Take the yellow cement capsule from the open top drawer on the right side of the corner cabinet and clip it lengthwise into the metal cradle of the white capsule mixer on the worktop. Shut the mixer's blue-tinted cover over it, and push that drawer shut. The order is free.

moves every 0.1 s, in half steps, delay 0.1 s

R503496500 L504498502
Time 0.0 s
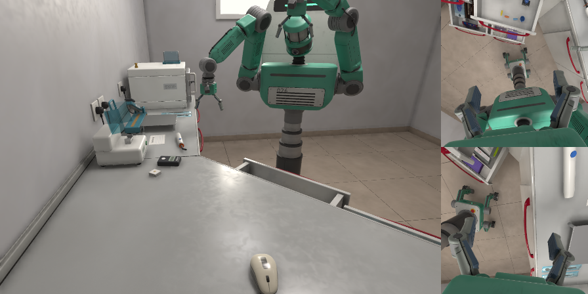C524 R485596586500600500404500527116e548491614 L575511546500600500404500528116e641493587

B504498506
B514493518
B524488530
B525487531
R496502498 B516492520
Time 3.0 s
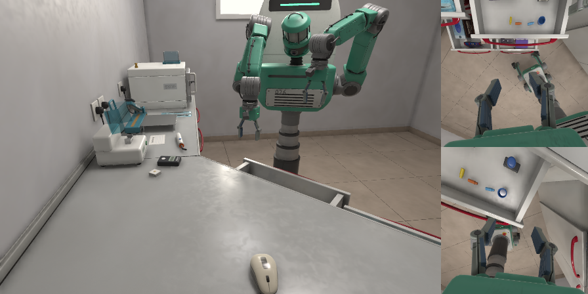C524 R533610518500600501415499553059e545503584 L595575517496600495414499550044e664494566

R578518421497516500492e489552446 L530596473496516501490
R578518424499516498500e490558443 L530596473496514501500
R580520423499516498492e492566439 L528598474496512501491
R577522422497516500500e494574439 L525598476495512504500
R576528425497516500492e498586437 L520600480494510505494
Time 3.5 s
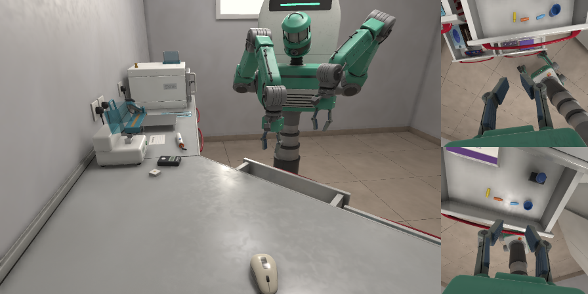C524 R554615497500600501423499564043e543517570 L602601509494600493421500561025e665502556

R570544433499516498500e498600437 L516604485492508506500
R558564441499516498493e500612440 L510604487492506506494
R542586456498516501500e500616447 L506604491490506507500
R530598470498514501495e503612458 L501604494489504508496
R520598483497512500500 L499602498489502508500
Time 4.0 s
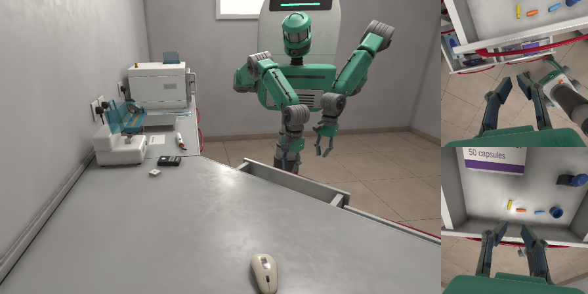C524 R568633482499600501433499574023e544543556 L605629506487598486424499566007e658512547

R513590490499510498500 L497602500489500508493
R506568495497506500500 L497594500489498508500
R503546498497504500500 L496584501489500508500
R502520499 L496560501492500506500
R500504503500500500497 L498540501495500504500
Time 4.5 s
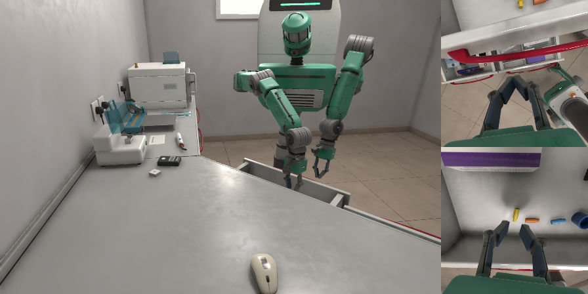C524 R570650480500600500437500578022e546557553 L605653505480596478425499566000e639523545

L500518500
L500504503497500500500
hold
hold
hold
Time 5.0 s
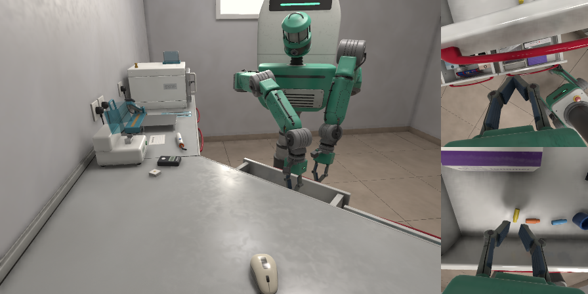C524 R570650480500600500437500578019e546557553 L605655505480595477424500565000e635525545

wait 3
R499494506 L498496504
L498494504
R498494504
hold
hold
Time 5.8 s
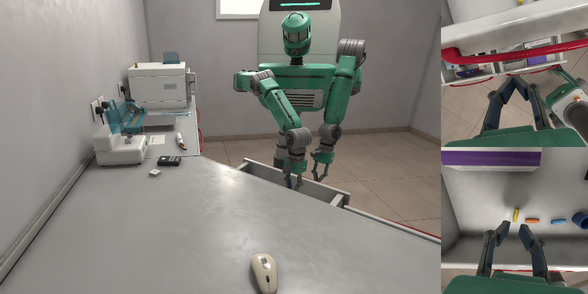C524 R570649480500600500437500578019e546557553 L604655505480595477424500565000e635525545

R498514504
R496534505500498500500
R494548505 L500498503
R494550502499498498500
R497544502
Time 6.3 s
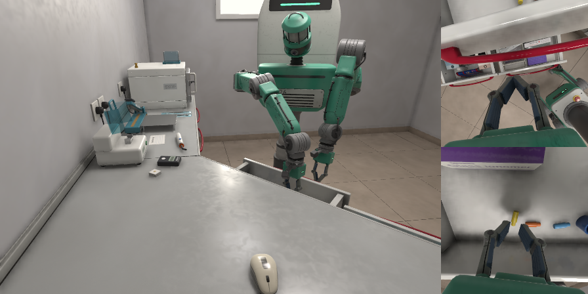C524 R569657481500600501437499577019e546564553 L605655505480595477424500565000e635525546

R498538504
R500526503
R500518503
hold
hold
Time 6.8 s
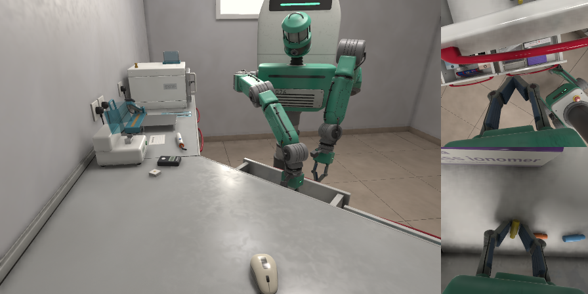C524 R569665480500600500436500577019e546570552 L605655505480595477424500565000e635525546

hold
R500496503
R500492503500500500490
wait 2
R499494506
hold
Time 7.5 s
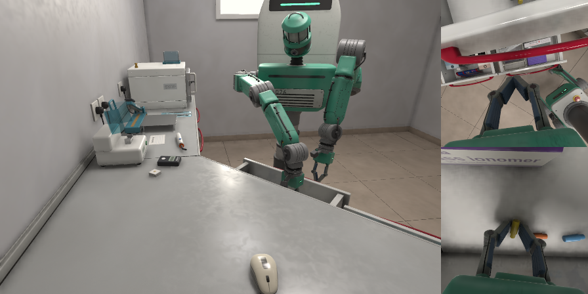C524 R569664481500600500436500577015e546569552 L605655505480595477424500565000e635525546

hold
R500494503
R500478503500500500496
R500456503
R498432504
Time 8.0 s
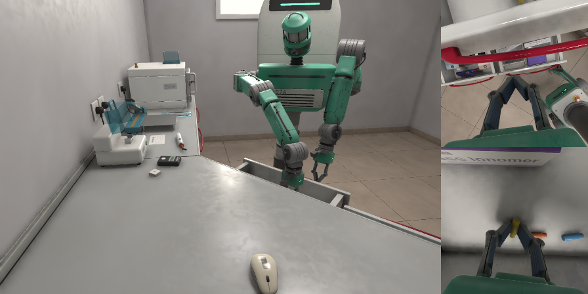C524 R569660481500600500436500577013e546565552 L605655505480595477424500565000e635525546

R498416504
R500402503
R500398503
R500394503
R498398504e488454511
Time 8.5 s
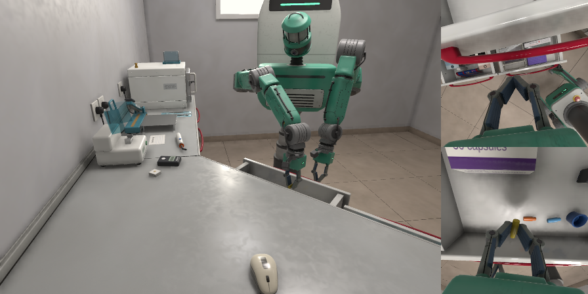C524 R569640481500600500436500577013e545547555 L605655505480595477424500565000e635525545

R498408504500500500500
R498422504
R501440504
R500460503
R500478503
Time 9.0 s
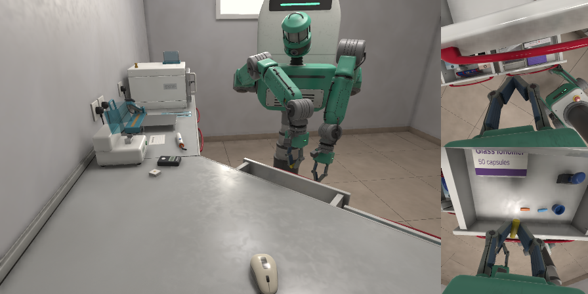C524 R569620481500600500436500577013e544538558 L605655505480595477424500565000e635525545

hold
hold
R500498503
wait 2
R479488508501496502500
R455476514501492504500 L498498501
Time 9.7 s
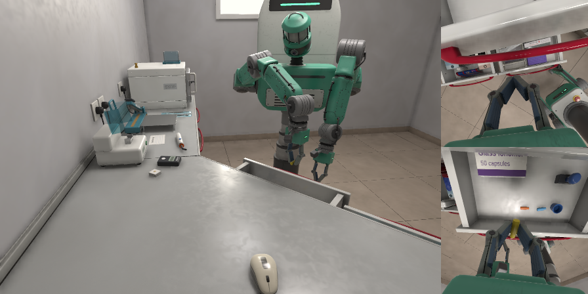C524 R567618481500600500435499576013e543537559 L605655505480595477424500565000e635525546

R428462517502486506500 L487498492498500501500
R410458523504484509500 L476498481
R396454525506482511500 L469500476498500504500
R394456525506480511500 L472500476
R392460526506480511500e444472519 L476498478497500502500
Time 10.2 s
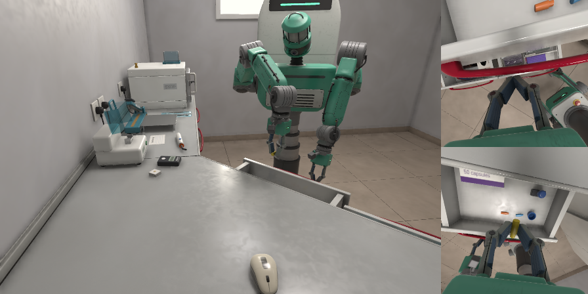C524 R545608486492600503425492566013e532525564 L599656501478595476424499565000e636528543

R390466527504480512500e443476518 L479496478
R389470528504480512500 L476496475497500502500
R388474527504480512500 L474496472497500502500
R388476527506478511500 L470496467495500504500
R388476527506478511500 L464496459494500505500
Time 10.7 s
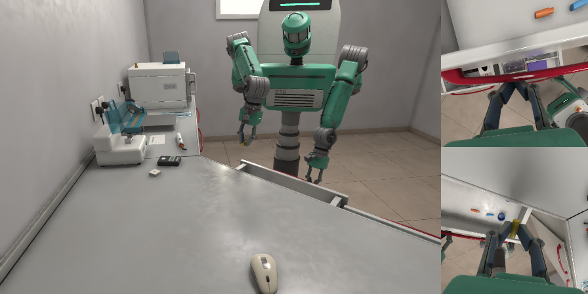C524 R516602492482598504416483551013e518517570 L593656494477594474425500566000e636532540

R388476527505480514500 L456496451492500509500
R388476527505480514500 L452496446488500511500
R389476526504480512500e448494521 L448496441485500514500
R390476527504480512500e446498521 L447496440485500514500
R388476527504478512500 L446496438485498514500
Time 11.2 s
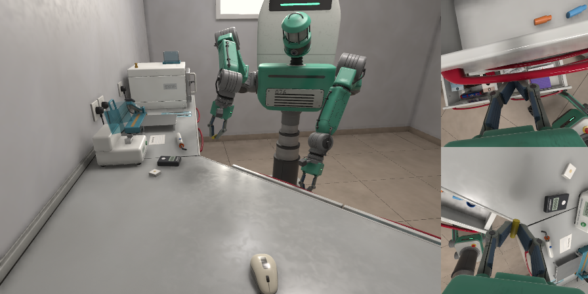C524 R487596499471596503410472534013e505513577 L581656480469588465425500566000e634541538

R389476526504478512500 L447498440485498514500
R390476527504480512500 L451498444485500514500
R393474528505480514500 L457498450487500510500
R392474526505480514500 L461496454489500508500
R391474524504478512500e452512519 L466496461490500507500
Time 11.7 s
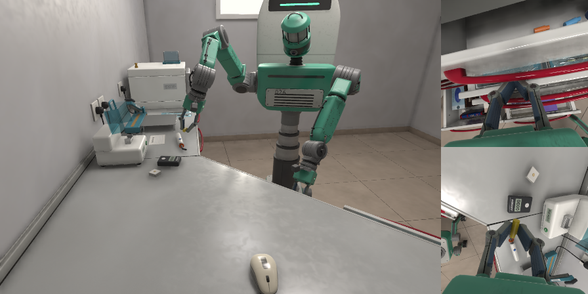C524 R455590506460592501409461513013e494512584 L567657464460580454424500566000e630554536

R391476524504480512500e448516521 L474496469495500506500
R389478528504480512500 L480496477495500504500
R390486527504482512500 L483496480495500504500
R392494526503484510500 L488494487
R398504524503486508500 L505492506
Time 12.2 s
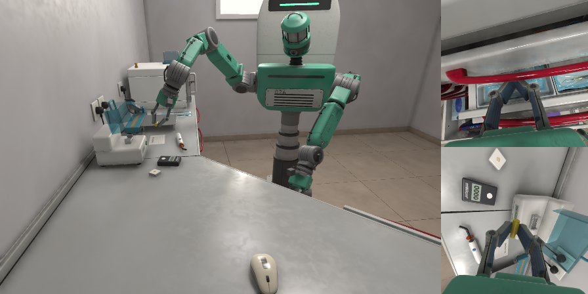C524 R429588511453588497412453498013e482515591 L562656458458577452424500565000e630562534

R410508520502488506500 L523488528501500502510
R433506518502492506500 L540478547502500499500
R457502512501494504500 L552464559505500496540
R482498506 L552444559511500492540
L547428552516500488540
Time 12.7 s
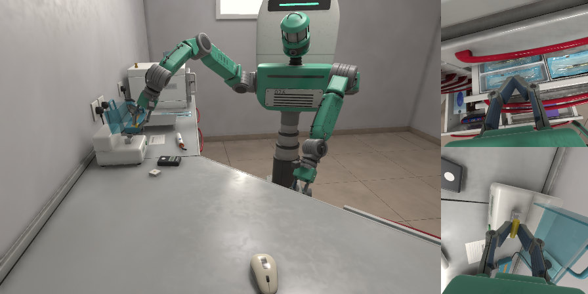C524 R412590515451587495413451491013e476520592 L571650469460579454424500565000e630544539

L537422542516500485540
L530432537516502485540e566454491
L522448529513502490540e552474489
L516464518510500493540e537488490
R502496503498500501500 L507480510505500496540e517500492
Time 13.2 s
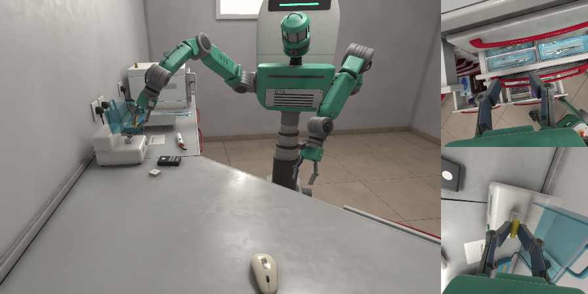C524 R413590515451587495414450491013e476520592 L578635477468588464424500565066e643530539

L504490502502500499540
L502498503500500500525
hold
hold
hold
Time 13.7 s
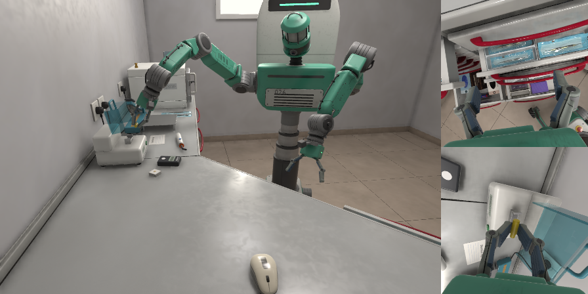C524 R413590515450587495414450491013e476520593 L578634477469588464424500565116e643529539

hold
R506496501
R507496500 L504496502
hold
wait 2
R490506510
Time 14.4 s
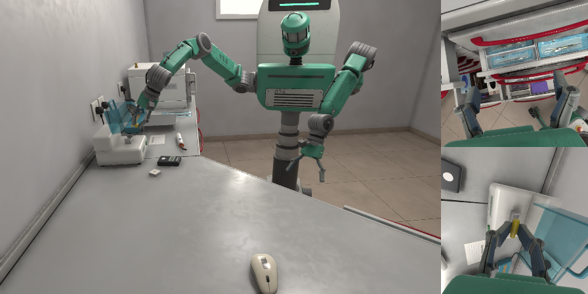C524 R413590514450587495414450491013e476520592 L579634477469588464424500565116e643529539

R475518516500502500500e479526498
R462528523e472534499
R460530523e473534498
R469532518e480532493
R480530510e486530488
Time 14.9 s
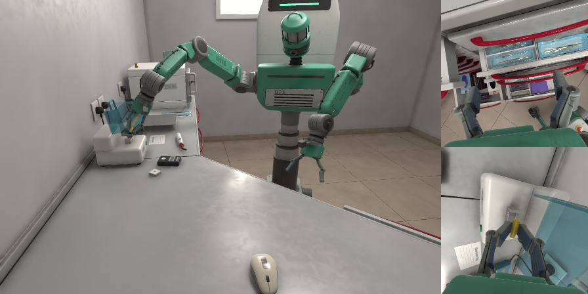C524 R404598519451587495414450492013e471525594 L578634477469588464424500565116e643529539

R491526504e492528486
R495522504e492526486
R500518503e493522488
R502512503500500500510
R502506503
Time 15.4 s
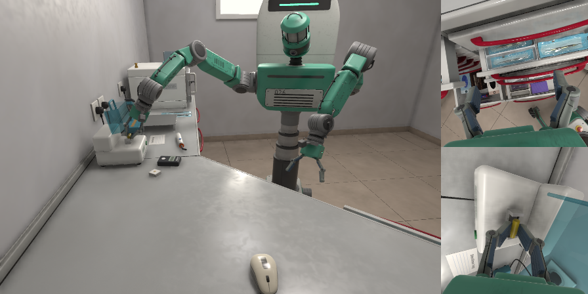C524 R402604519450587495414450492013e469528592 L579634477469588464424500565116e644529539

hold
hold
R504494502
hold
hold
R512476503
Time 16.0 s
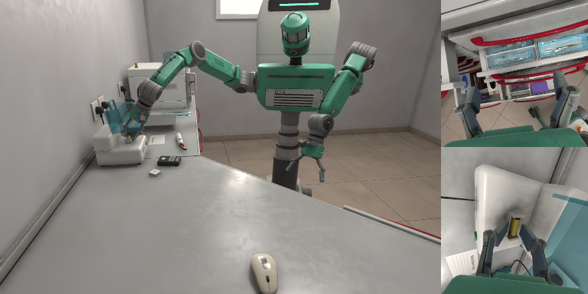C524 R402605519451587495414450492023e469528592 L579634477469588464424500565116e644529539

R521458504501500502497
R525440504500500503500
R528430504499500506489
R528414504499500508500
R528402504500500513496
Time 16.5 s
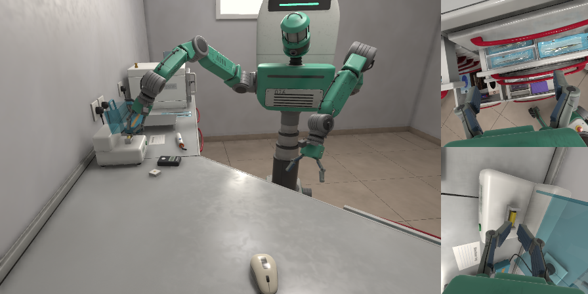C524 R407593519448585495415448492012e474519596 L579634477469588464424500565116e644529539

R520392503498500514500e526464508
R508390501498502514494e520476507
R493392500499502516500e516486501
R480398500500500517500
R459422498499500518500
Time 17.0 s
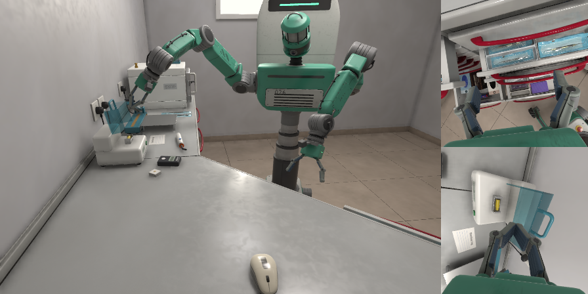C524 R409566519438578494422437493000e480510599 L579634477469588464424500565116e643529539

R442448499499500518500
R445472496499500516500
R460484497498500511500
R483490500
hold
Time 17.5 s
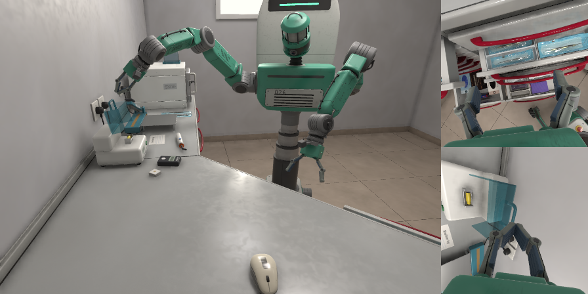C524 R396556518429570494430428494000e479514595 L578634477469588464424500565116e643529539

hold
R504496502
hold
R500496503
R481500502
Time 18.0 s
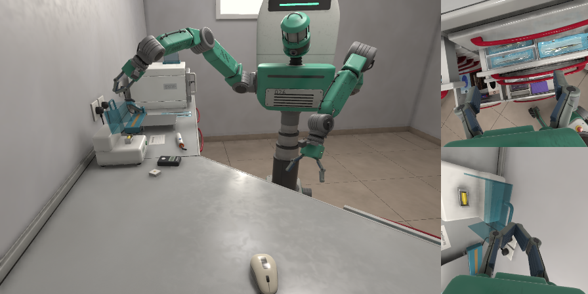C524 R396556518428570494431428494000e479514595 L579634477469588464424500565116e643529539

R459504498
R442516496
R444526495
R476536501500498500500
R514536505500498497500
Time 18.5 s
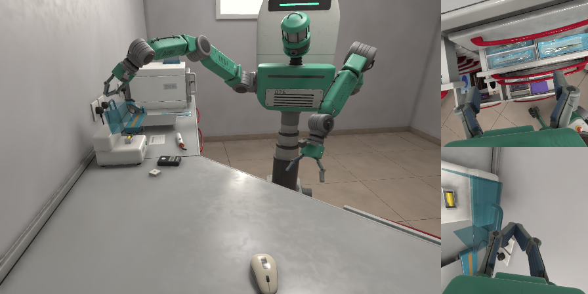C524 R384562517429570494430429493000e474525590 L578634477469588464424500565116e643529539

R550526507500500493500
R570522510500500487500
R580530510503500480500
R580538510504500475500e498486517
R578544511504500469500
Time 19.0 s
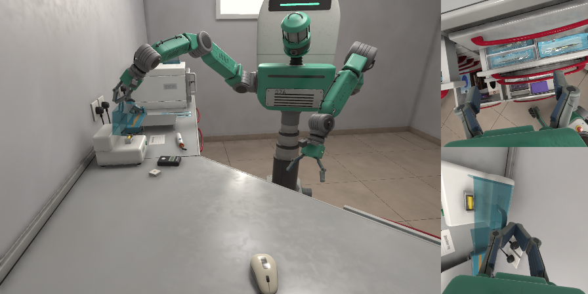C524 R399568518437577494423436493000e476517596 L579634477469588464424500565116e644529539

R573546510503500468500
R569546508503500468500
R562548509503500468500
R550554507503500470500
R539558506502500473500
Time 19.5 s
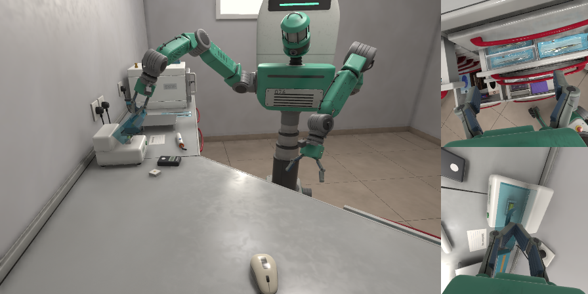C524 R415581520460592496409460491000e473517599 L578634477469588464424500565116e643529539

R526558505503500480500
R515554504502500486500
R510548503
R505538504
R502530503
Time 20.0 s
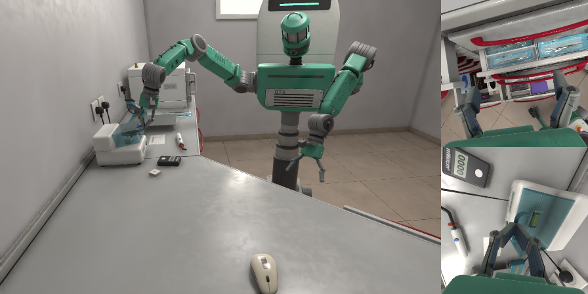C524 R419596520472596498404472491000e470523597 L579634477469588464424500565116e643529539

R502524503e490522493
R502528503
R502538503
R501546502
R500552503
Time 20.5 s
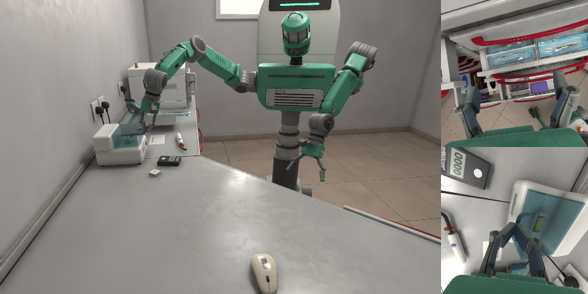C524 R420599520471596497405470491000e469524597 L579634477469588464424500565116e643530539

R498550504
hold
hold
R498524504
R500500503502502493510
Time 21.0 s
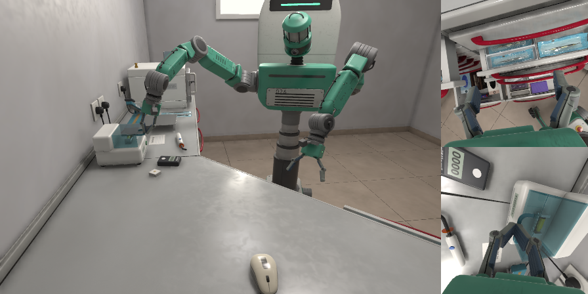C524 R420600520470595496405469491000e469525596 L579634477469588464424500565116e643530539

R501466504502500496507
R505432504501500504540
R524418505498500517540
R542424506497500530540e545438514
R549436508496500535540e556438508
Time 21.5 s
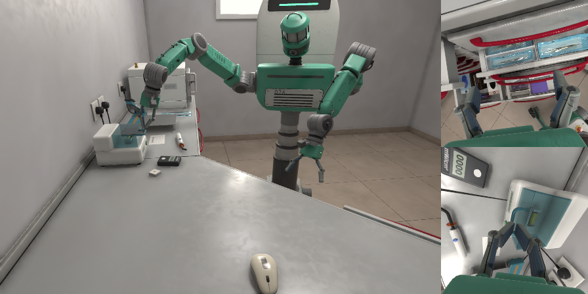C524 R422589520465594497407465491011e475515600 L578634477469588464424500565116e643529539

R546444505496500535540e564444499
R539452506497500532540e565454494
R534456505497500530540e558464491
R526468505498502521532e543478490
R518478504499502516500
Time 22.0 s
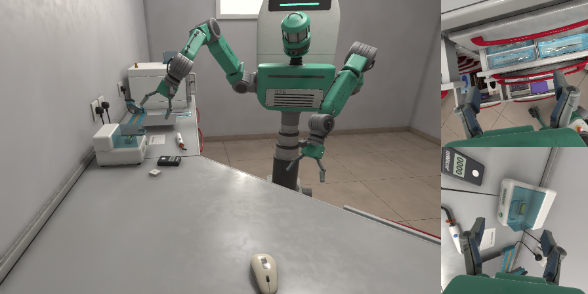C524 R432577521439579494421439492102e491502601 L579634477469588464424500565116e644529539

hold
R504494502
hold
hold
hold
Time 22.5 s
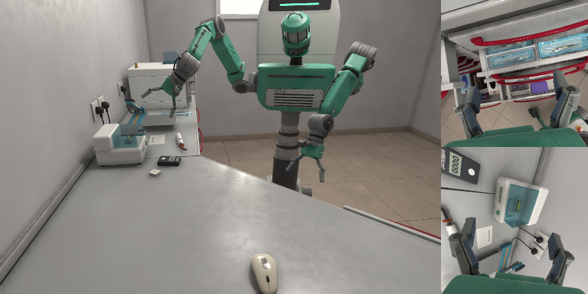C524 R433575522436576494424436493116e493501600 L579634477469588464424500565116e643529539

hold
hold
hold
hold
hold
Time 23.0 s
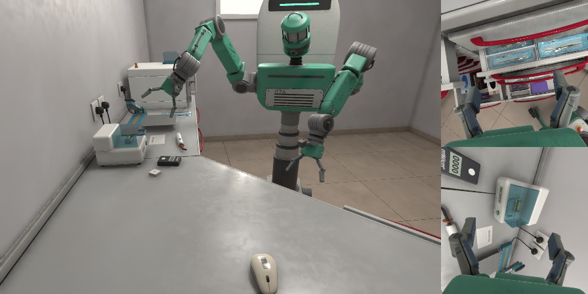C524 R433575522436576494424436493116e493501600 L579634477469588464424500565116e643529539

hold
hold
hold
hold
hold
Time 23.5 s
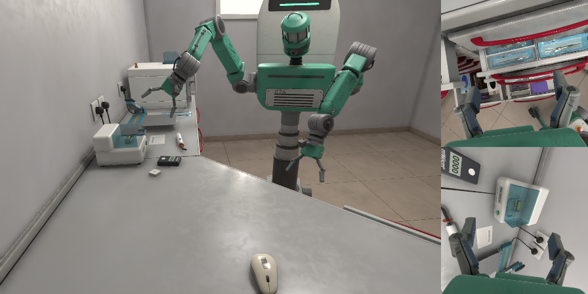C524 R433575522436577494424436493116e493501600 L579634477469588464424500565116e643529539

done
